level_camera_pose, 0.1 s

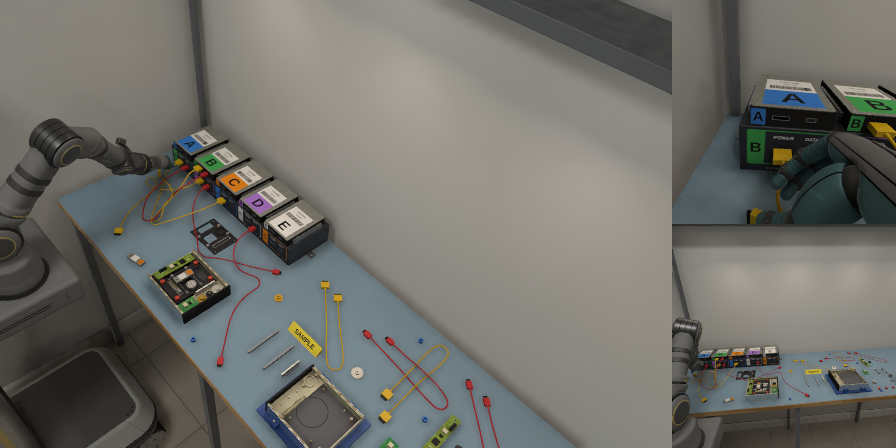R -458 1151 1324, -23 79 57, 93 0 37, 21, tips 13 22 104, 18 56 105, 3 56 105. Base. Camera 1203, 7 72 70, 99 -10 0
R385788581477579557593500537021t500500500i500500500m500500500 B500500500

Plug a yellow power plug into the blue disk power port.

R386789581477579557593500538021
